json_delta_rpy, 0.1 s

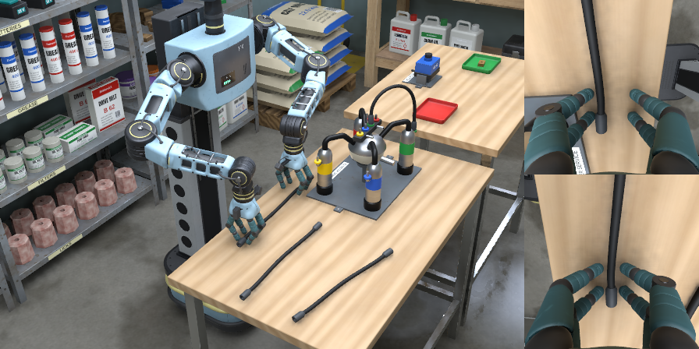R 445 -402 15, 0 0 -100, 99 10 0, 21, tips 18 -18 131, 19 19 131, -19 18 131, -19 -19 131. L 423 -108 15, 0 0 -100, -100 6 0, 47, tips 18 32 131, 19 -31 131, -19 -32 131, -19 32 131. Base. Camera 1389 -1568 1179, -51 67 -54, 82 58 -5

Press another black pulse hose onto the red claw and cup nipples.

{"right": {"grip": 0.09, "thumb": {"thumb_x": 0.0, "thumb_y": 1.2, "thumb_z": 0.0}, "index": {"index_x": 0.0, "index_y": -1.3, "index_z": 0.0}, "middle": {"middle_x": 0.0, "middle_y": -1.2, "middle_z": 0.0}}, "left": {"grip": 0.33, "thumb": {"thumb_x": 0.0, "thumb_y": -0.9, "thumb_z": 0.0}, "index": {"index_x": 0.0, "index_y": 1.1, "index_z": 0.0}, "middle": {"middle_x": 0.0, "middle_y": 1.1, "middle_z": 0.0}, "ring": {"ring_x": 0.0, "ring_y": -1.1, "ring_z": 0.0}}}
